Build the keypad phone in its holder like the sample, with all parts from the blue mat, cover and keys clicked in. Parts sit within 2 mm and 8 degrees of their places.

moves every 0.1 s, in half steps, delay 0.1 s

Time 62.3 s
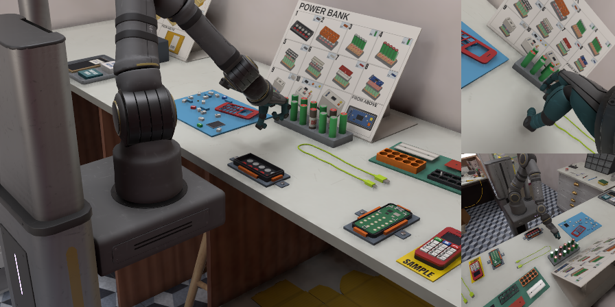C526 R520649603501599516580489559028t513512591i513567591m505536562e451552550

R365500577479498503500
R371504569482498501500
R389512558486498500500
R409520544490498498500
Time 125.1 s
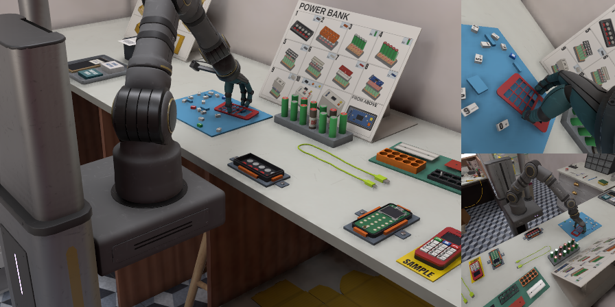C526 R501653643500600500563500578049t513509605i518571605m504570605e465560561

R500504498
hold
hold
hold
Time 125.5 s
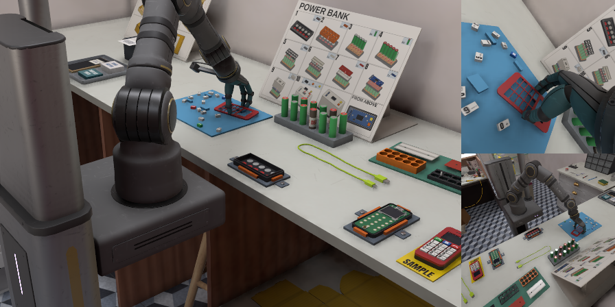C526 R501654643500600500563500578049t513509605i518571605m504570605e465561561

Rt500502500i500497500m500497500
Rt500505500i500495500m500495500
Ri500499500m499500500
R502500500i500501500m500501500
Rt500503500i500498500m500499500
R502500500t500507499i499494499m500496499
Rt501511498i499491499m500495499
Ri500493499
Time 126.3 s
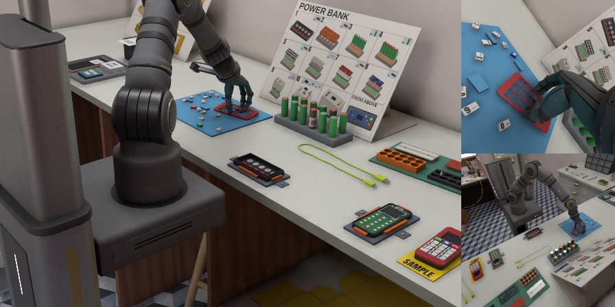C526 R501654643500600500563500578045t513510605i518568605m503568605e465561561

Rt501513499
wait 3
R502498498
hold
hold
R502496500
hold
hold
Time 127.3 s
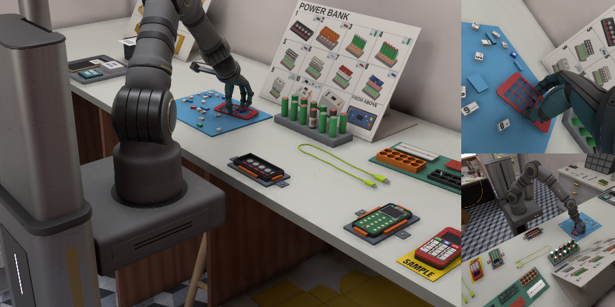C526 R501654643500600500563500578045t513511605i518568605m503568605e465561561

R500496498
hold
R500496498
hold
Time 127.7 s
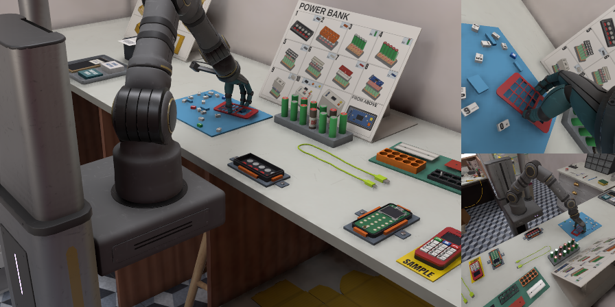C526 R501653643500600500563500578045t513511605i518568605m503568605e465560561

hold
R502494498
R502490498
R502484498
R502480498
R502468498
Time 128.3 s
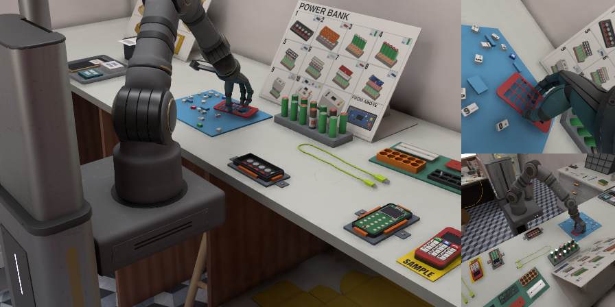C526 R501652643500600500563500578045t513511605i518568605m503568605e465560560

R502456498
R503444496
R505438493500498500500
R512434478500494500500
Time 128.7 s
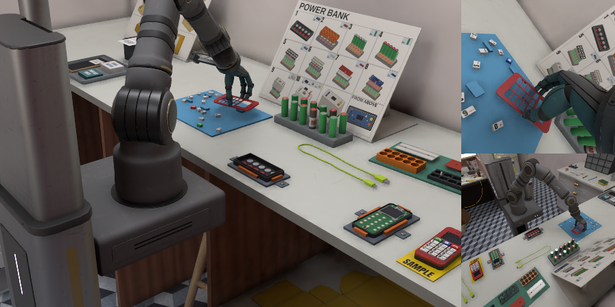C526 R501647643500600500563500578045t513511605i518568605m503568605e466558558

R521436461500488500500
R531444438500482500500
R541454424500476500500
R545466416500474500500
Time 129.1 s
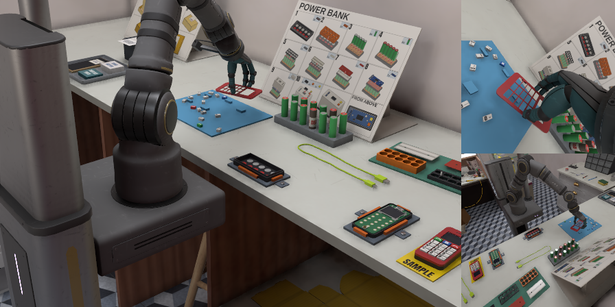C526 R503637639500600500559500581045t513511605i518568605m503568605e468552550

R545478416500474500500
R542488420500476500500
R541494424500476500500
R539496427498478500500
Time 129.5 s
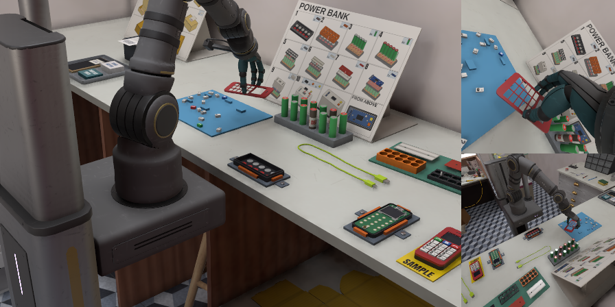C526 R510633626500600501548499588045t513511605i518568605m503568605e473547538

R538498429498478500500
R536500431498478502500
R538500431500478502500
R541498428500478500500
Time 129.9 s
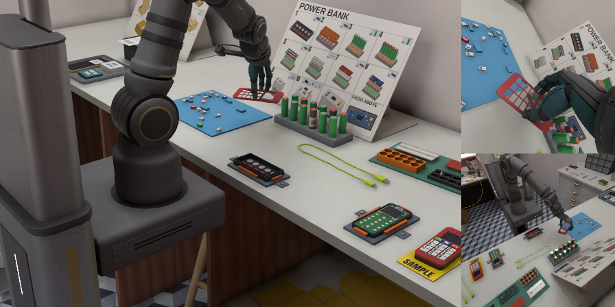C526 R515633615500600500537500593045t513511605i518568605m503568605e476546530

R542498422500476500500
R545498414500474500500
R550500407500472500500
R556500394500468500500e524506439
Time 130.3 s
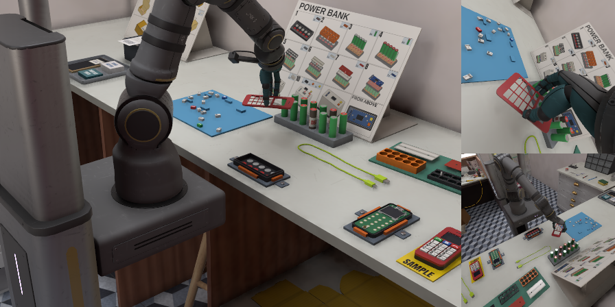C526 R521632603500600500525500597045t513511605i518568605m503568605e479545522

R562500383500464500500e527510436
R566500375500462500500e531514436
R568498372500460500500
R569500370500460500500
